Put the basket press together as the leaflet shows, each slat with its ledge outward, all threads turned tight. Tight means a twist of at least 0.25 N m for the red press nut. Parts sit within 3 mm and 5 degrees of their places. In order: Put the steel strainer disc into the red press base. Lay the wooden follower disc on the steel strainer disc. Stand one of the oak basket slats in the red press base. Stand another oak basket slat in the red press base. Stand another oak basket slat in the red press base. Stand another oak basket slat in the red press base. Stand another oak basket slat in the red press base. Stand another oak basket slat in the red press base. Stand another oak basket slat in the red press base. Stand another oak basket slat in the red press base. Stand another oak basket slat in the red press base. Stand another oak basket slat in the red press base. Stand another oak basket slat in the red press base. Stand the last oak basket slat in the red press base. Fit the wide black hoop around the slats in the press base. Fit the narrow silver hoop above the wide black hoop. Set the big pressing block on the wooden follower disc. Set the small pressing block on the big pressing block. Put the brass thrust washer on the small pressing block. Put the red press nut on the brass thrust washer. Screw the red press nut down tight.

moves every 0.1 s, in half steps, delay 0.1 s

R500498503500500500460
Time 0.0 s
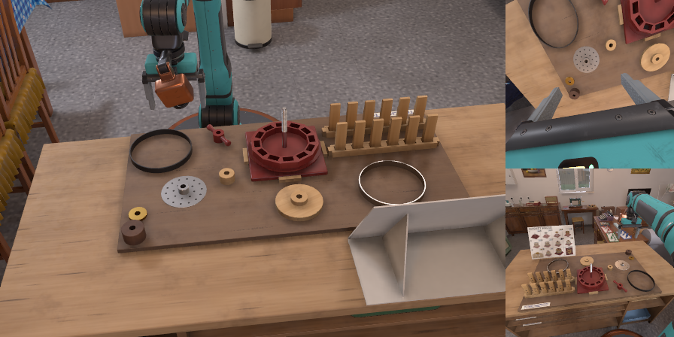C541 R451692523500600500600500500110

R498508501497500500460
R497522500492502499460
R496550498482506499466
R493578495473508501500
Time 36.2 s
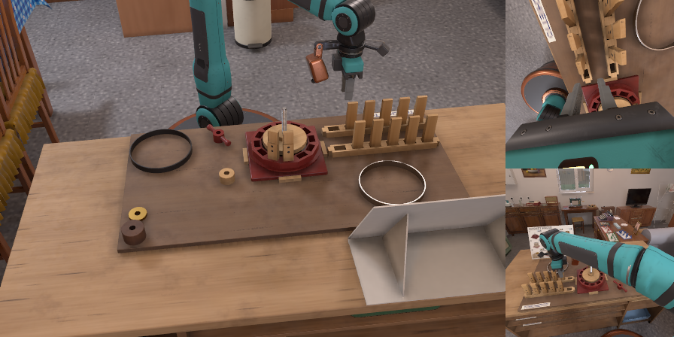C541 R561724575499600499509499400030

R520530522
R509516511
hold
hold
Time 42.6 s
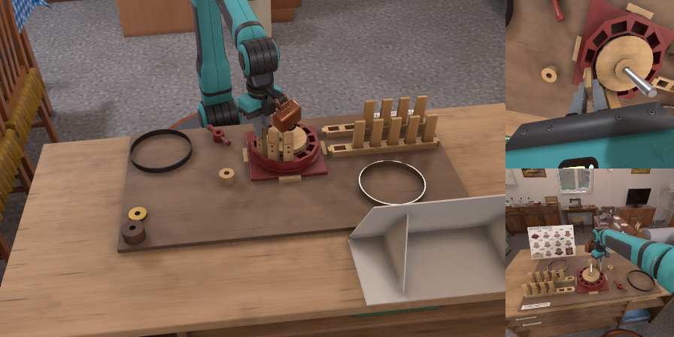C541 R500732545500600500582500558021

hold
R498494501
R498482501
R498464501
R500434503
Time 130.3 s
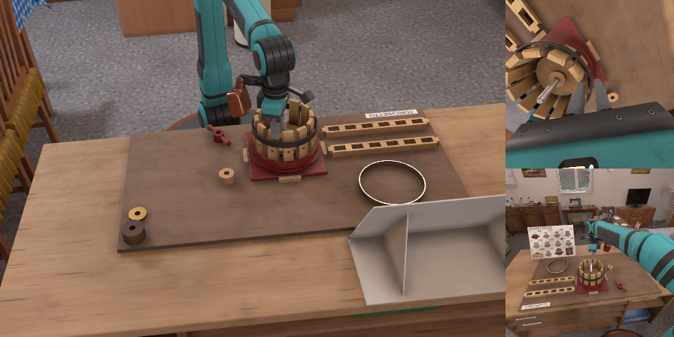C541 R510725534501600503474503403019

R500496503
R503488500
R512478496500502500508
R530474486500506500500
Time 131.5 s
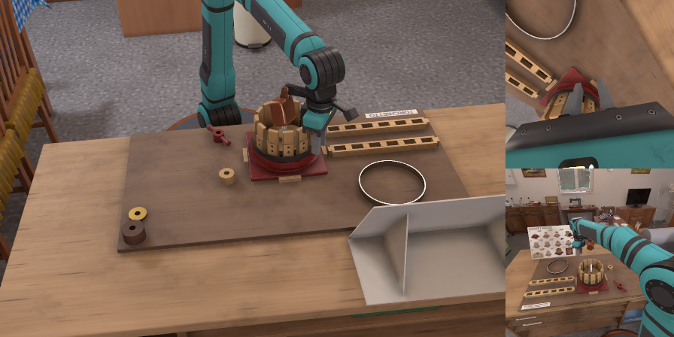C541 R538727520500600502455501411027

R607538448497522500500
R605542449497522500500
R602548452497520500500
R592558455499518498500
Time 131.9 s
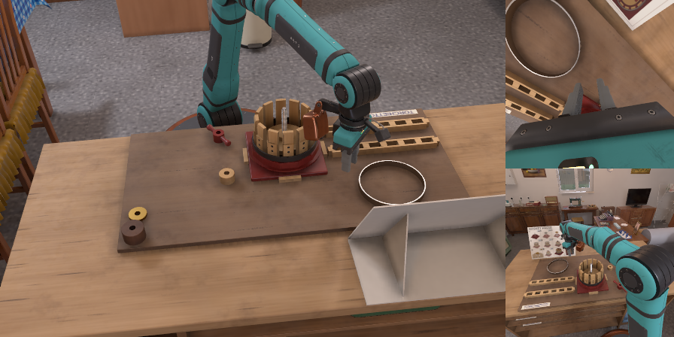C541 R554733512500600501445500416027

R577566462499516498500
R557568472499512498500
R538564483499508498500
R519548492
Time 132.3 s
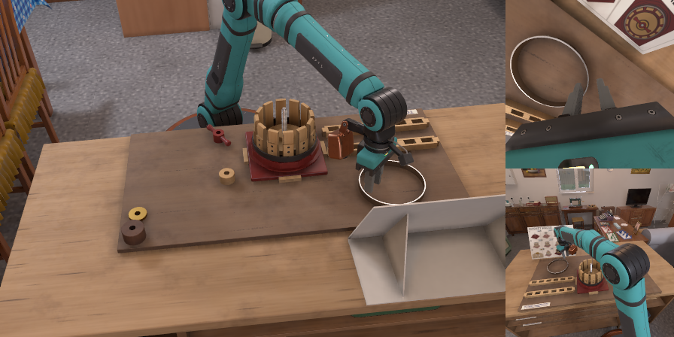C541 R569746504500600500437500423027

R508532497
hold
hold
hold
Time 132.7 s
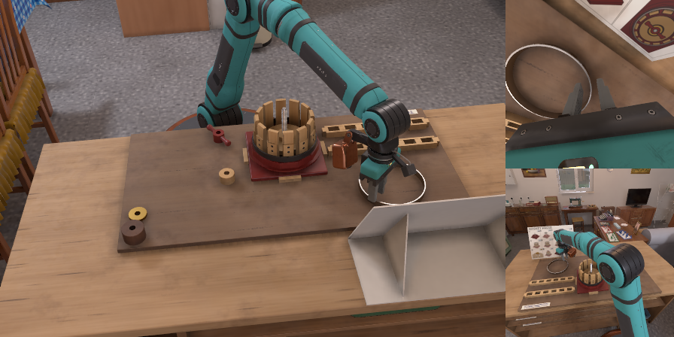C541 R571752503500600500436500423027

R498498501
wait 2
R498508501
R497520502
R497526502
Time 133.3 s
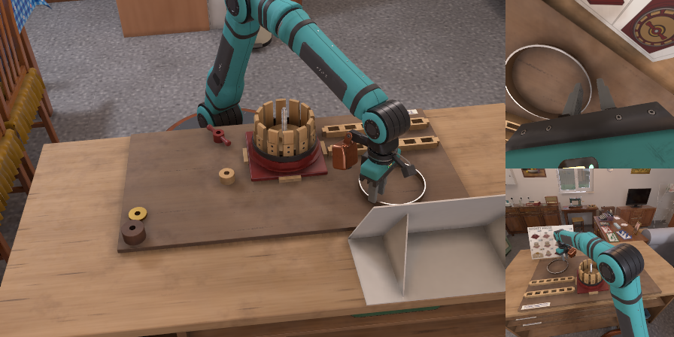C541 R571753503500600500436500423027

R497522502
R498512501
R498506501
hold
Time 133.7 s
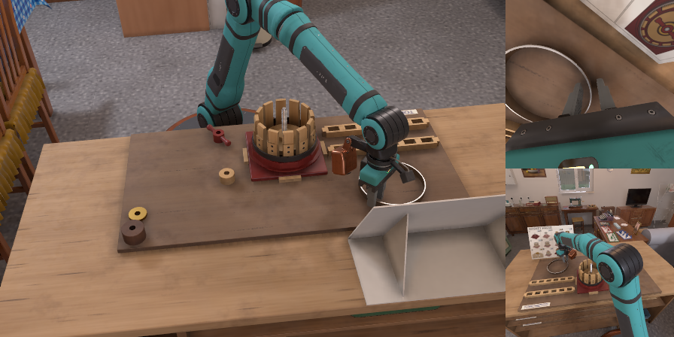C541 R571757503500600500436500423027

hold
hold
R498496501500500500473
hold
hold
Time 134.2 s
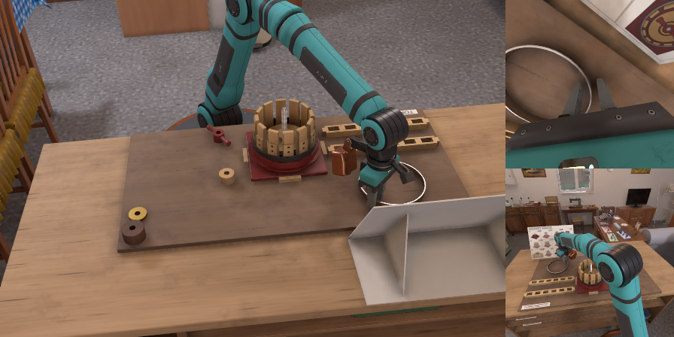C541 R571757503500600500436500423027

hold
R498490501
R498476501
R497450502
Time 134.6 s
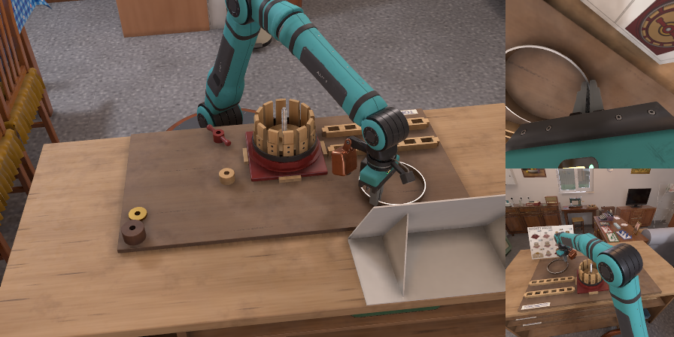C541 R571757503500600500436500423003

R495422504
R489398509
R479384512
R462384520
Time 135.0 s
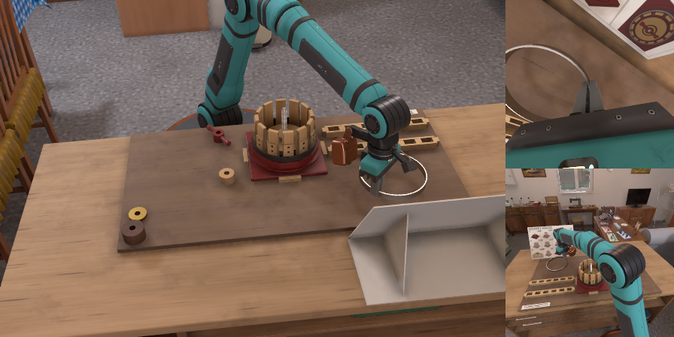C541 R570747503500600500436500423003

R442392530
R421410542
R406426552502500499500
R396442555
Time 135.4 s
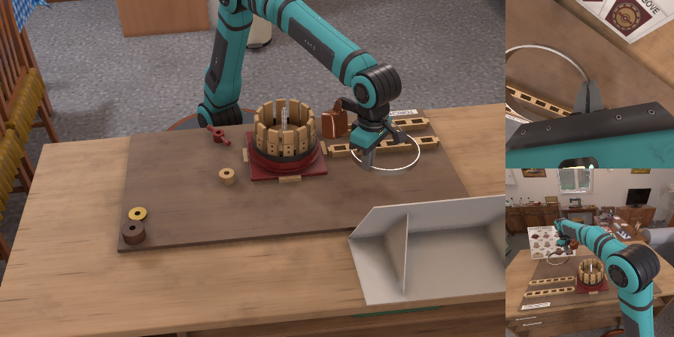C541 R562729507500600500436500423003

R391452559
R386458560504502499500
R385460561
R385460561
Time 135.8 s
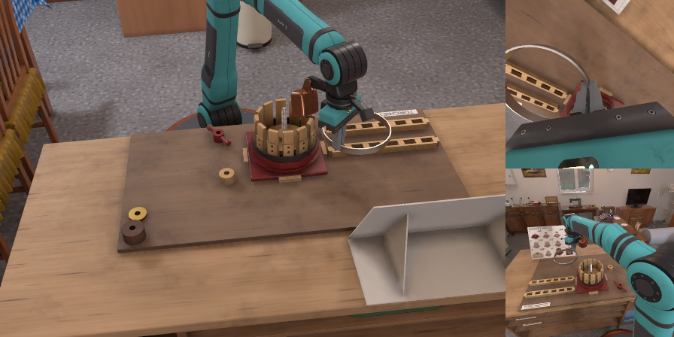C541 R544720517501600500436500423003

R386460560502500499500
R385462561
R385466561502500499500
R388476558
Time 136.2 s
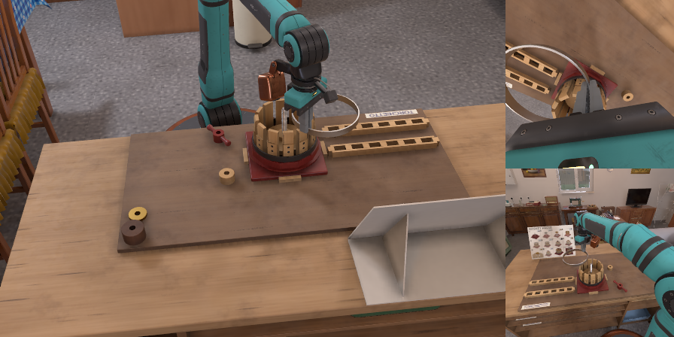C541 R525714527501600501436502423003

R396492555
R411514548503500500500
R430532538
R455538523
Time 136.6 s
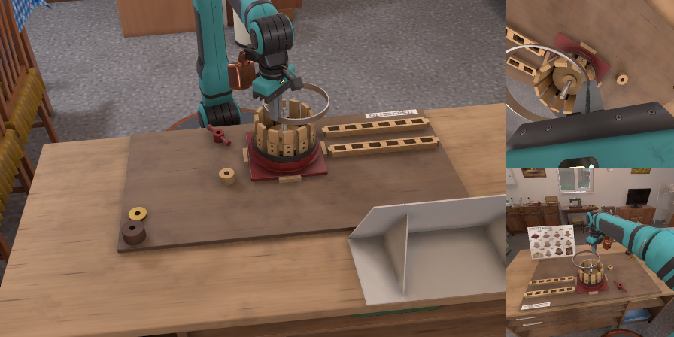C541 R508713537502600501436502423003

R476532511
R489520506
hold
hold
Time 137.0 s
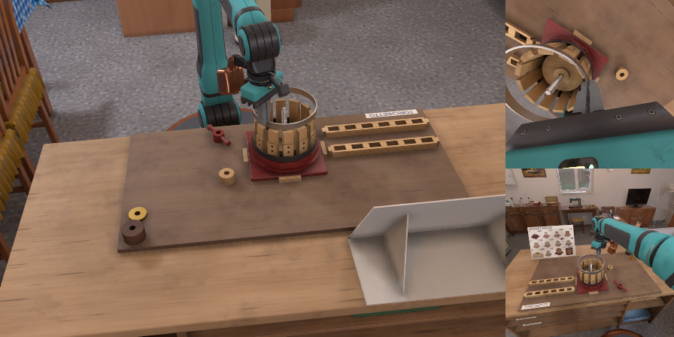C541 R502719539501600502436502423003

hold
R500508503
R500520503
R500526503
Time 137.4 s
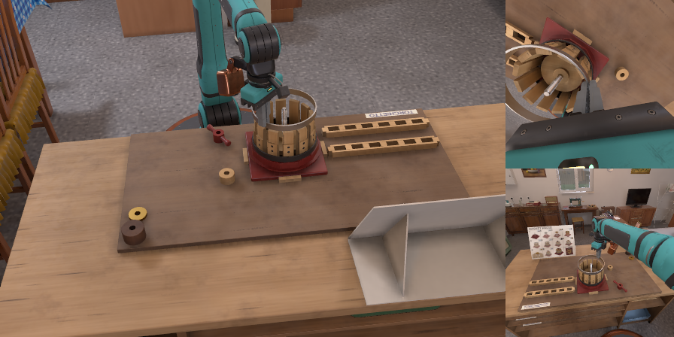C541 R502720540501600502436502423003

R500524503
R500514503
R498506501500500497500
hold
